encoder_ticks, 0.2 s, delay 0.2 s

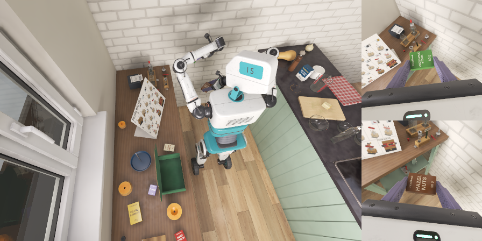R joints 124 15 -101 132 -110 57 86, 356 85 229, 47 45 -76, 69 -73 0, 84. L joints 128 19 -92 91 -93 115 106, 503 160 408, 46 44 -77, 69 -72 0, 70. Torso joints 386. Base. Camera -527 472 1306, 49 -9 -87, -18 -98 0
3458,2224,898,3547,800,2700,3029,84,3504,2264,1001,3078,995,3357,3250,70,386,0,0,2048

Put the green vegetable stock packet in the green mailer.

3458,2224,898,3547,801,2700,3029,82,3504,2264,1001,3078,994,3357,3250,68,386,-128,0,2047
